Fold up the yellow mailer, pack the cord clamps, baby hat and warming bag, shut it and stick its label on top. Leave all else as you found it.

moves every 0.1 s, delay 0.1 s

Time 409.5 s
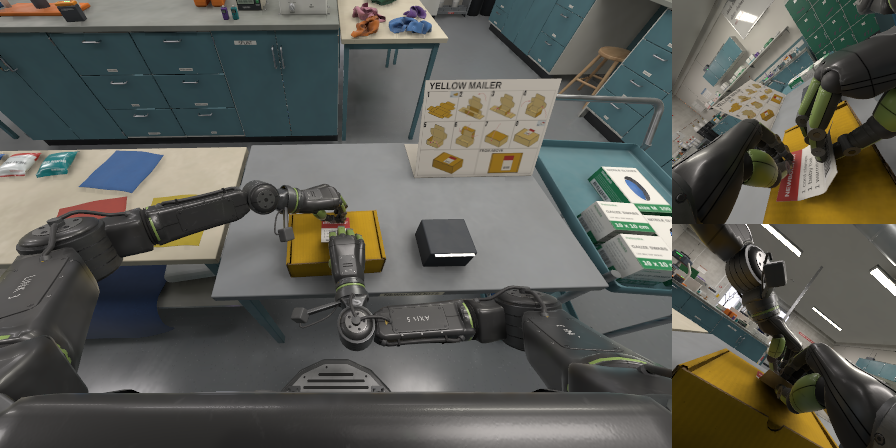C553 R501630333494565575495424565000t515544622i520555624m504554624r488552621l473554610e582609281 L499634353535592514414538466000t515454623i521445626m504449626r488449622l472447609e403580297 E500554

Lt502484493i499514495m500506497
hold
hold
Lt502488495i498511495r500504500l500503500
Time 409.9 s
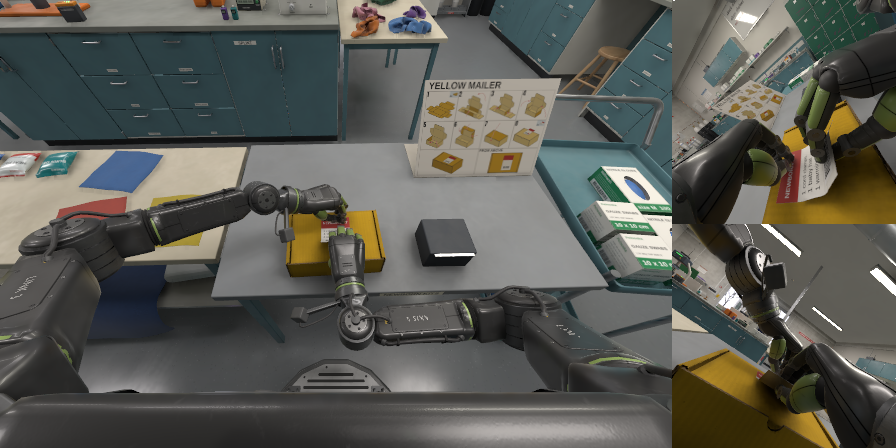C554 R501630333494566575495424565000t515544622i520554624m504554624r488552621l473554610e581609281 L500634353535592515414538466000t515452622i522446626m504451624r488449622l472447609e403580297 E500554

Lt501493497i498509496m500502499r500502500
Lt501499500i499506498m500502501r500503499l500503500
R501499499t500506498i500495498m500497499 Lt501500500i499506498
R501499498t501500500i500499500m500499500
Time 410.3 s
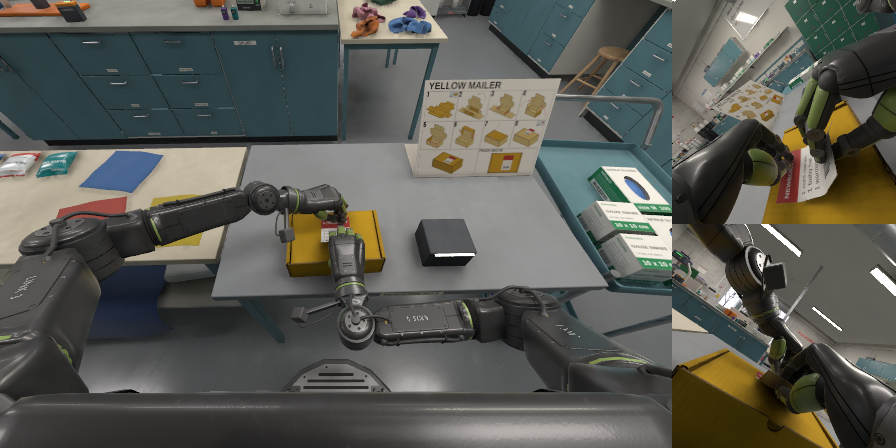C553 R501630333494566575495424565000t515544622i520554624m504554624r488552621l473554610e581609281 L500634353535592515414538466000t515453622i522445626m504451624r488452621l472451609e403580297 E500554

Rt500498500i500502500m500502500r500502500l500502500
R500498498t500498500i500502500m500502500r500503500l500503500
R500498497i500501500r500502500l500502500
R501498496t500498500i500503500m500503500r500503500l500503500
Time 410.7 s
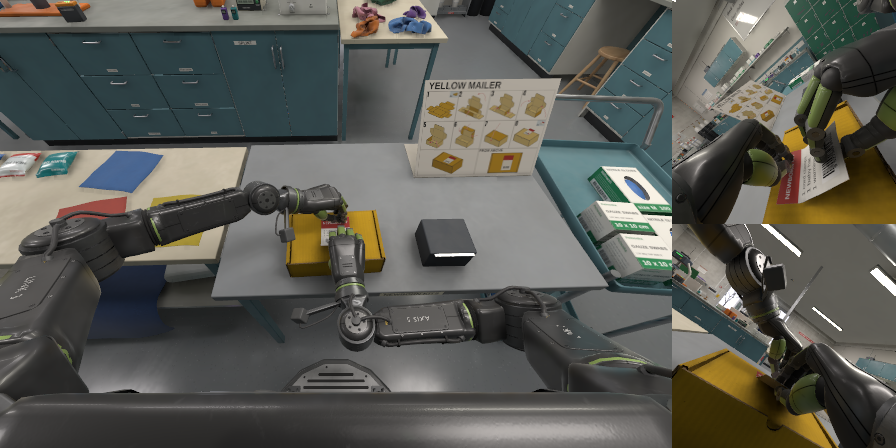C554 R501630332494566575495425565000t516541623i520556624m503556624r488554621l473557610e581609281 L500634353536592515414538466000t515453622i521445626m504452624r488453621l472451609e403580297 E500554

R501497491t499490500i500507500m500507500r500510501l500509500
R502495483t499487501i500507501m500507501r500510501e501502497
R504492478499499500500t500485500i500508501m500508501r500510501l500511500e505501497
R510488480498500500500t501487501i500506501m500506501r500506500e510498496
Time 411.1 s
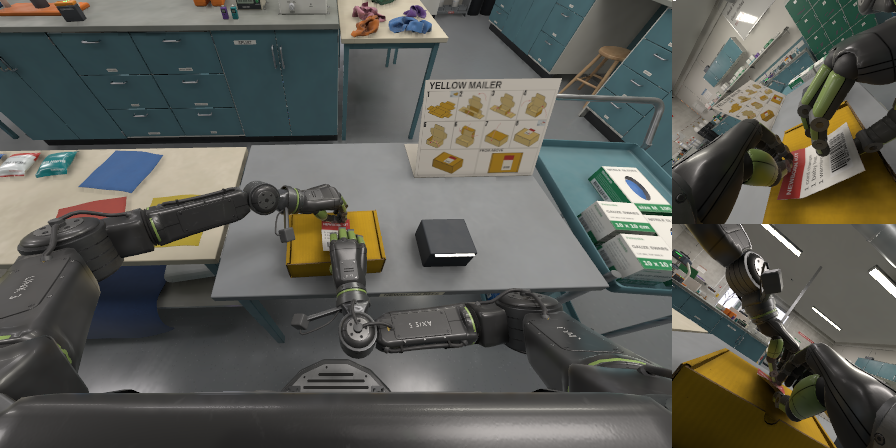C554 R502629327493566575495425566021t515528624i520564625m503564625r488565622l473567610e582609279 L500634352536592515414538466000t516453622i521445626m504451625r488453621l472451609e403580296 E500554

R519483488496501499500i500507500m500507500r500506500l500507500
R525480495495501499500t500498500
R531479502494501499500t500498500i500506500m501506500r500506500l500506500 L499504496
R536481509493500500500e537475500 L499495493499502501500
